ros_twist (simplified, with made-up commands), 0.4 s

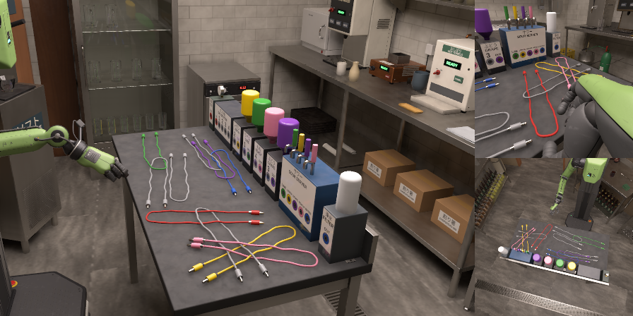R 442 -278 148, 44 34 -83, 70 -71 8, 27, tips 16 18 107, 16 77 109, 6 44 74, -10 40 66. Base. Camera 482 -1651 845, 23 88 -42, 97 -23 4

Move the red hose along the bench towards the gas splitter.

twist: {linear: {x: 0.111, y: -0.051, z: -0.056}, angular: {x: -0.46, y: 0.38, z: 0.14}}
gripper: {position: 0.010}
thumb: {thumb_x: 0.000, thumb_y: 0.014, thumb_z: -0.002}
index: {index_x: 0.004, index_y: -0.022, index_z: 0.001}
middle: {middle_x: 0.000, middle_y: 0.000, middle_z: 0.000}
ring: {ring_x: 0.000, ring_y: 0.000, ring_z: 0.000}
cmd_vel: {linear: {x: 0.000, y: 0.000}, angular: {z: 0.000}}
